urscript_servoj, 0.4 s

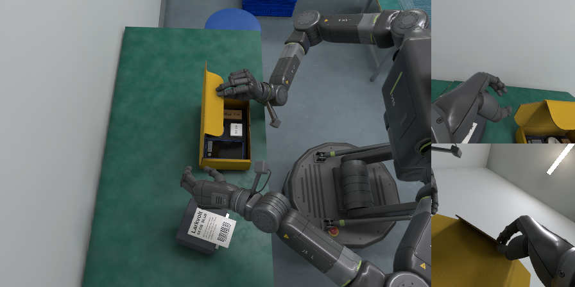R joints 64 32 -78 101 -82 -61 113, 608 -37 975, 97 23 8, -11 12 99, 0, tips 15 38 124, 23 53 126, 7 54 125, -10 43 56, -22 42 51. L joints 101 59 -90 96 65 -24 82, 662 205 973, 34 -72 -60, -94 -26 -22, 31, tips 15 -24 124, 24 -70 125, 6 -70 125, -10 -40 66, -21 -39 60. Torso joints 176. Base. Camera 635 533 1818, -2 -44 -90, -100 -2 3
servoj([1.1257, 0.5559, -1.3694, 1.7564, -1.4269, -1.0587, 1.9787]) # right
rq_move(255) # right
set_thumb([0.015, 0.038, 0.124]) # right
set_index([0.023, 0.053, 0.126]) # right
set_middle([0.007, 0.054, 0.125]) # right
set_ring([-0.010, 0.043, 0.056]) # right
set_little([-0.022, 0.042, 0.051]) # right
servoj([1.7669, 1.0315, -1.5669, 1.6841, 1.1402, -0.4247, 1.4375]) # left
rq_move(173) # left
set_thumb([0.015, -0.024, 0.124]) # left
set_index([0.024, -0.070, 0.125]) # left
set_middle([0.006, -0.070, 0.125]) # left
set_ring([-0.010, -0.040, 0.066]) # left
set_little([-0.021, -0.039, 0.060]) # left
set_torso([0.176])
set_base([0.000, 0.000, 0.0000])

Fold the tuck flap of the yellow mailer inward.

servoj([1.1240, 0.5610, -1.3622, 1.7712, -1.3845, -1.0439, 1.9546]) # right
set_thumb([0.016, 0.041, 0.122]) # right
set_index([0.023, 0.051, 0.125]) # right
set_middle([0.007, 0.052, 0.124]) # right
servoj([1.7679, 1.0308, -1.5667, 1.6830, 1.1421, -0.4251, 1.4359]) # left
rq_move(174) # left
set_thumb([0.015, -0.023, 0.124]) # left
set_index([0.024, -0.069, 0.125]) # left
set_middle([0.006, -0.069, 0.125]) # left
set_base([0.000, 0.000, 0.0002])
